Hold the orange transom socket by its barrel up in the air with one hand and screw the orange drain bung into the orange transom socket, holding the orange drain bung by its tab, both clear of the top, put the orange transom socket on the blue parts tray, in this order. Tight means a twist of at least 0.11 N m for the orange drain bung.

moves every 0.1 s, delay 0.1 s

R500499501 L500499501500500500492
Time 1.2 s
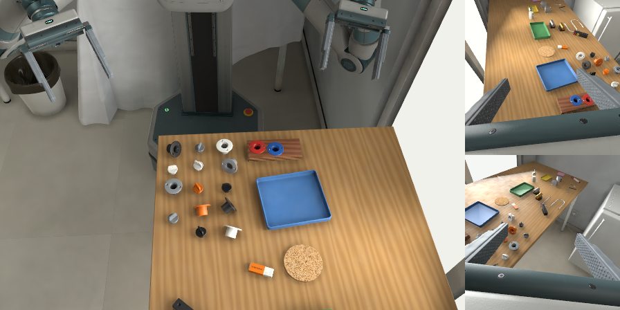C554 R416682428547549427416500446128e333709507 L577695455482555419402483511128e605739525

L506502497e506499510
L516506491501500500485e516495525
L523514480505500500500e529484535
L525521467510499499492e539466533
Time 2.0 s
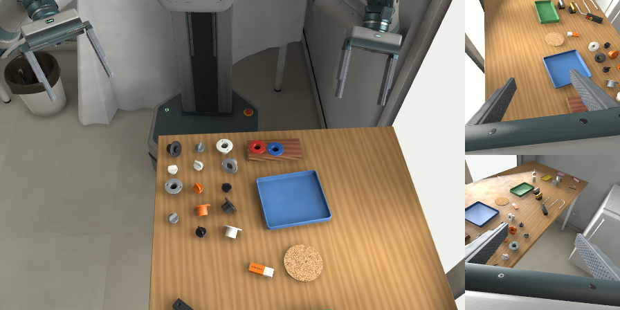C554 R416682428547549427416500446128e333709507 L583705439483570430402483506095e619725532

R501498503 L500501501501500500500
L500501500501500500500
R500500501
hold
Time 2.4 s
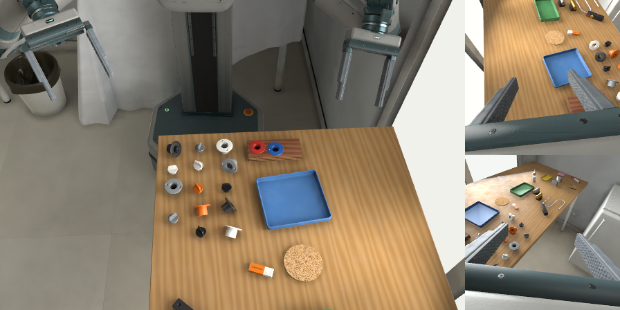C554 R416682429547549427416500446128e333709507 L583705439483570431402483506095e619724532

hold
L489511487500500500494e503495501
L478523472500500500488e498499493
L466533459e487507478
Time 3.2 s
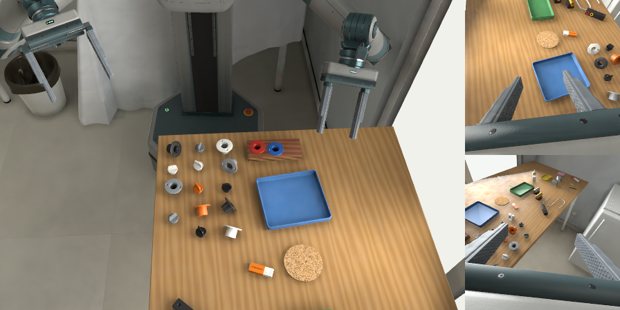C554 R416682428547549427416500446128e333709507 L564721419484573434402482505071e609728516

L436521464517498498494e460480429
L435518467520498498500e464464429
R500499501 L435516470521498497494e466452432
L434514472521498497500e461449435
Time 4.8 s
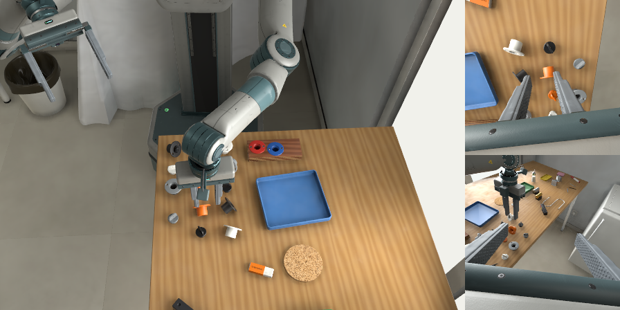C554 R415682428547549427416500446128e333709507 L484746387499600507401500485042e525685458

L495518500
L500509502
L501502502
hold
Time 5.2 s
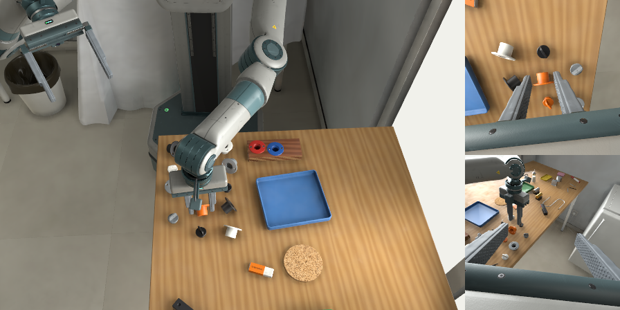C554 R416682428547549427416500446128e333709507 L482751387499600507401500485042e522686459

hold
hold
hold
L502498503
L502498504
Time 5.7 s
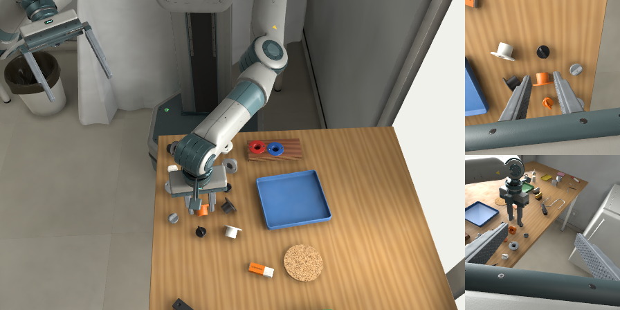C554 R415682428547549427416500446128e333709507 L482751387499600506401500485042e522687459

hold
hold
hold
L501508504
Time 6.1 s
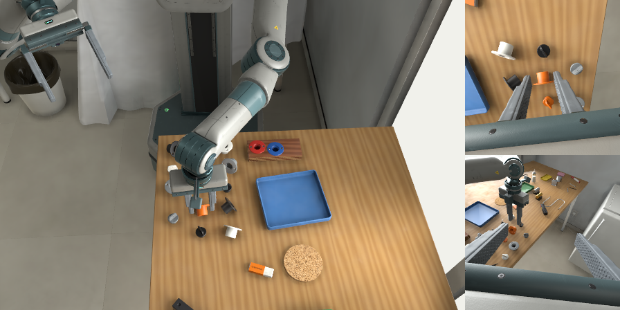C554 R416682428547549427416500446128e333709507 L482750387499600506401500485042e523687459

L501517505
L502526506
L501527506
L501525506
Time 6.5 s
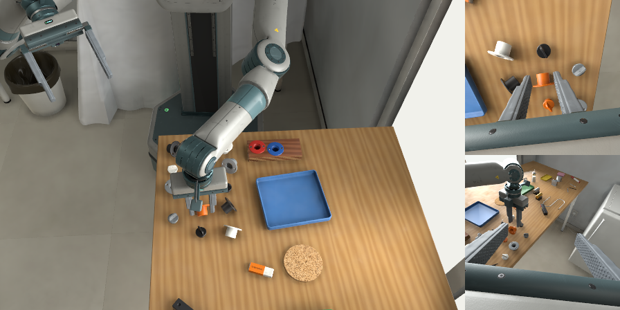C554 R416682428547549427416500446128e333709507 L482755388499600506401500485042e524690459

L500521505
L501515504
L501511503
hold
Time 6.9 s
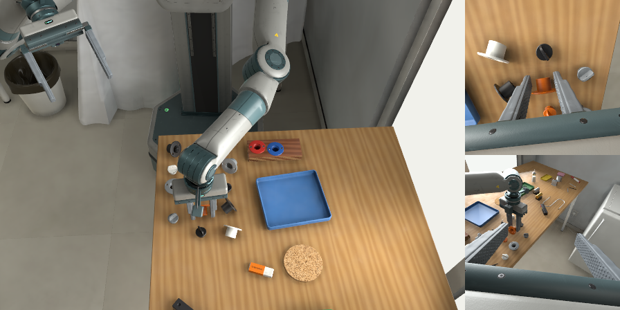C554 R416682428547549427416500446128e333709507 L482764389499600507401500485042e525695460

hold
hold
hold
R510507499501500501487 L501499502501500500460
R520517495502500502474 L501497502501500500460
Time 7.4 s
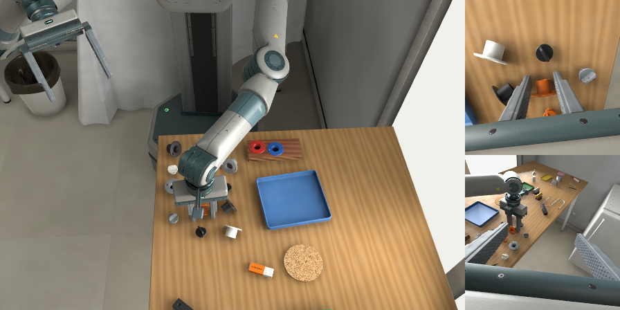C554 R416682428547549427416500446128e333709507 L483765389499600506401500485042e524695460

R534529491507500505500 L501487502500500500466
R544538488512499509487 L503474503499499501500
R552544486518499513500 L509462506499491503500
R556547486521499516487 L515457511499482506500
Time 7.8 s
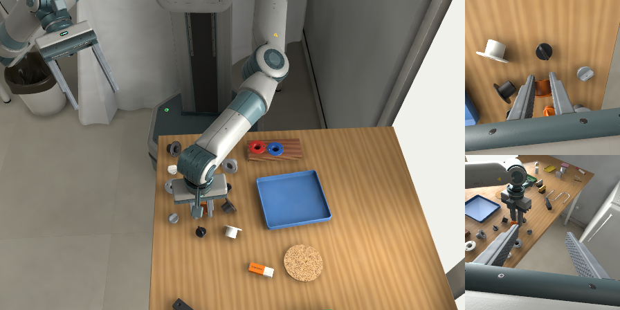C554 R425691425545557431416500446089e340711499 L482762389499600507401500485027e525694460

R557547487522499517500 L522462516499472509500
R558547488523498517487e561475452 L526470520499467512500
R557547488523498517500e559464456 L530479523501463513500
R555547488523499517487e560460460 L531484523502462514500e559529521
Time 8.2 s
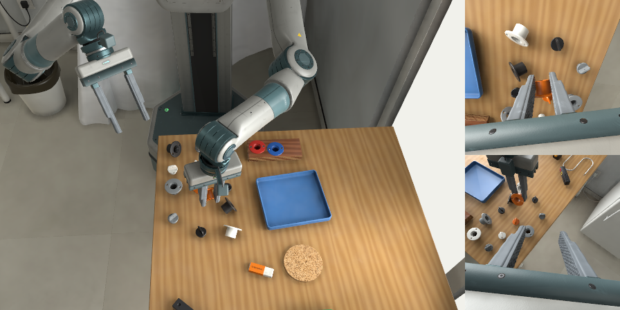C554 R447710419531583453417499444063e366702477 L490748394487599501412489453027e551698462

R553547488523499517500e566462465 L532489524504462515500e555532525
R551548488523499516487e576472470 L533492523505463515500
R548549490522498515500e579475476 L532493523507465515500
R544550491521498514497e580482484 L531493522508467515500
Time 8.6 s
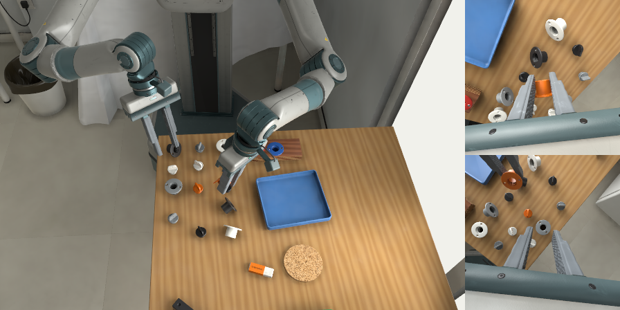C554 R465727414513597480419499442037e391691465 L501744402470595495445479419027e571709472

R535548493516499511500 L528492521508470514500
R526545494510499507500 L526491519507474513500
R515539497505500503500 L522490517506481509500
R507531499 L518490515504489506500
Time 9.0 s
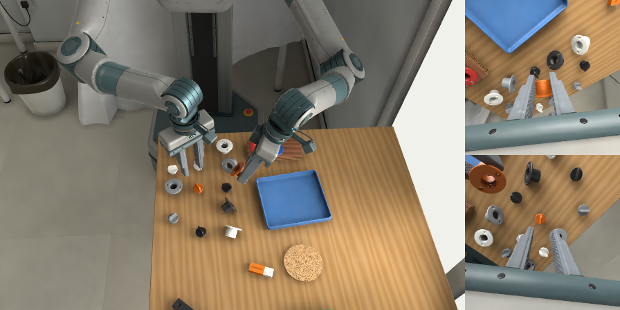C554 R478744411500600500420500441034e412690463 L512742408457590490481480404027e584715482

R501519500 L511492511502495503500
hold
hold
hold
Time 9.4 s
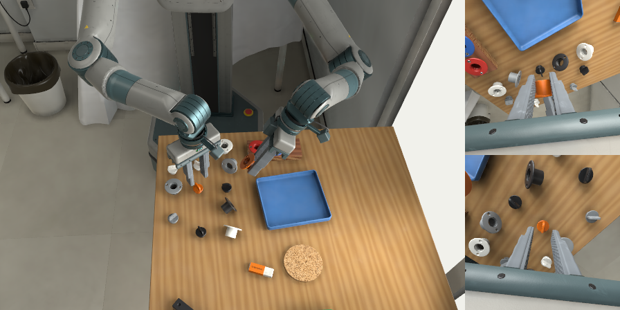C554 R479751410500600500419500441034e412692463 L516739411454588489488482402027e587716484

hold
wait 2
L498498500
R498498502 L497498500
hold
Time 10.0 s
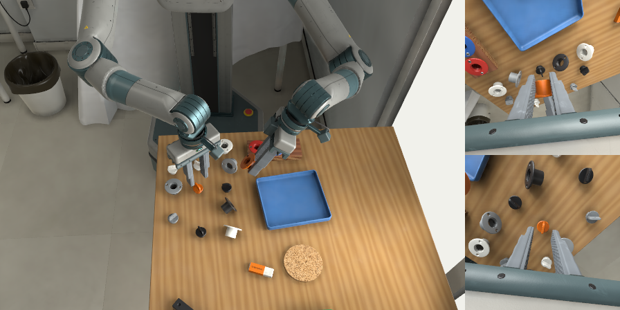C554 R479751410500600500419500441034e412692463 L516739411454588490488482402027e587715484

hold
hold
R499500502500500500493 L499499501
R499509501
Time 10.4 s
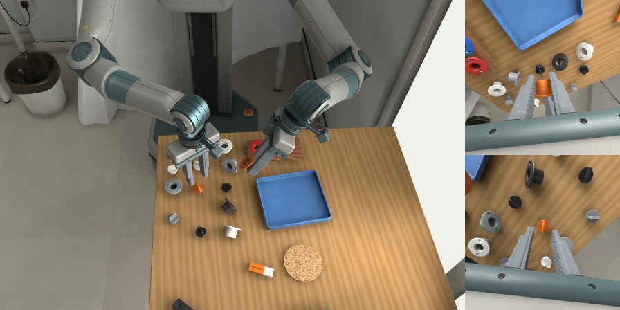C554 R479751411500600500419500441032e412692463 L515739411454588490488482402027e587715484

R498519501500500500489
R498525501
R498524501499501500497
R499519501
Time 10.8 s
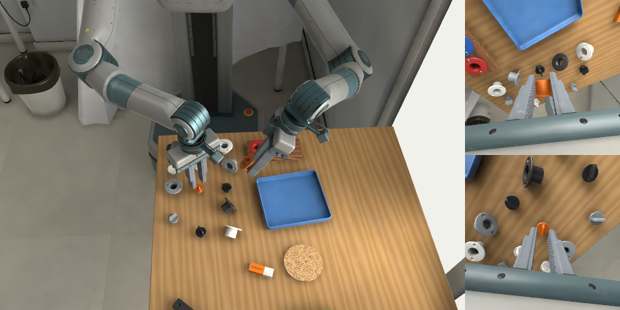C554 R478757411500600500419500441018e412695464 L515739411454588490488482402027e587715484

R499514501
R499507501
hold
R499500501
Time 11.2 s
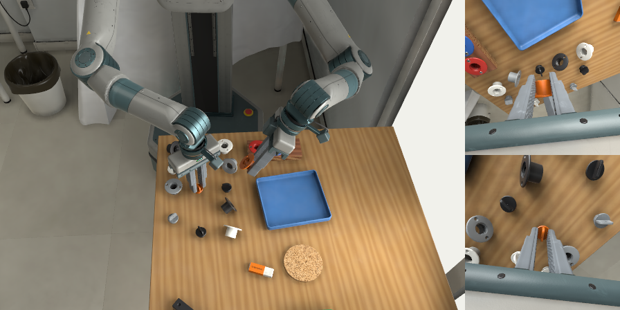C554 R478762411500600500419500441018e412698465 L515739411454588490488482402027e587715484

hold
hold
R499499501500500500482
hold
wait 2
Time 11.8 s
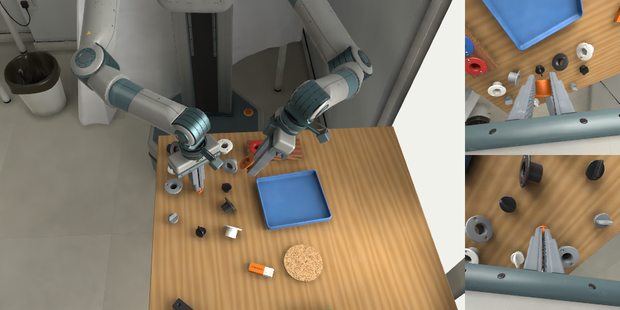C554 R478762411500600500419500441003e412698465 L515739411454588490488482402027e587715484

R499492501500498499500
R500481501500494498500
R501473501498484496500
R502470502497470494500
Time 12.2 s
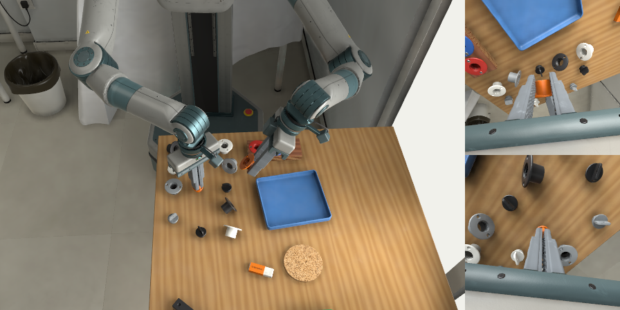C554 R479758410502600499423501436003e411696464 L515739411454588490488482402027e587715484

R503472502495457492500
R504475502493449491500
R505476502491446491500
R506477502489445491500
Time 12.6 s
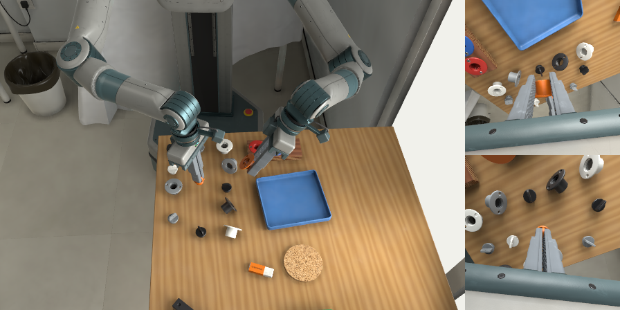C554 R480750411511599496462500407003e405693464 L515739411454588490488482402027e587715484

R507477503487445492500
R507477503485446492500e482500502
R508477504483446493500
R508478504481447493500
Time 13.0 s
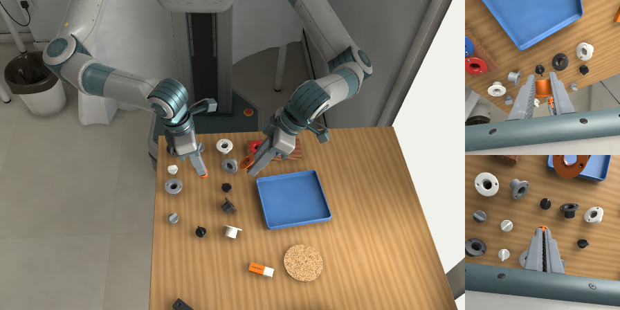C554 R483741411526596491534482408003e395691464 L515739411454588490488482402027e587715484

R509478505479447494500
R510478505478448495500
R512478505476449496500
R513479506474450496500
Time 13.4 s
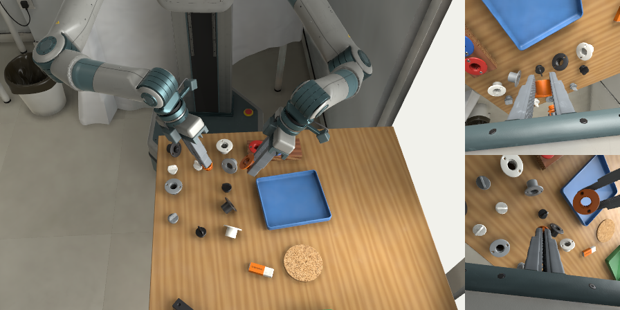C554 R487734413539591487579460453003e389690465 L515739411454588490488482402027e587715484

R514480506472450496500
R514480506470451496500
R516482506469452497500
R518484506467454498500
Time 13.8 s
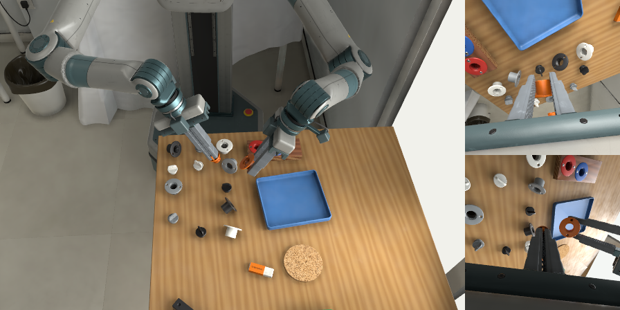C554 R492727414552584483585452521003e385690466 L515739411454588490488482402027e587715484

R519487506466456498500
R520490504465458499500
R518495503469465499500
R515499502478475499500
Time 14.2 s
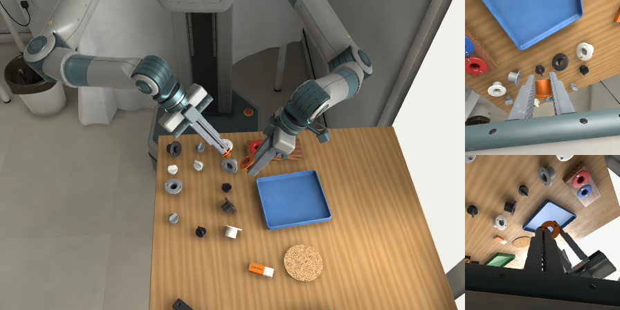C554 R498724415561577480563468571003e384692467 L515739411454588490488482402027e587715484

R511501501486485499500
R510502501490489499500
R511502502490490500500e500475495
R510504501491492500500e496444492
